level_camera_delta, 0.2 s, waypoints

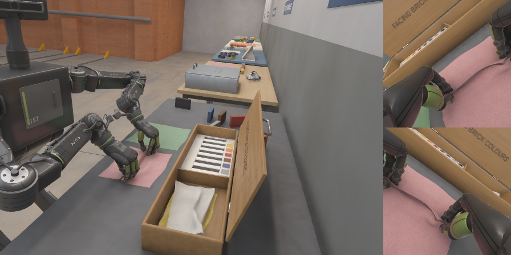R -186 540 809, 7 99 10, 99 -5 -15, 8, tips 15 30 125, 21 51 126, 4 55 126, -12 50 122, -28 51 109. L -144 541 970, 2 99 -10, -95 5 31, 5, tips 15 -34 125, 21 -51 126, 4 -58 126, -12 -50 122, -28 -52 109. Base. Camera 1357, 3 39 92, 100 -7 0

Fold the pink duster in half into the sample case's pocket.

R497505500499500501492t502513497i499494498m501496498r500498500l500498500 L499503501500500500495t500492498i499504498m500503499r500502500l500502500 B500500500
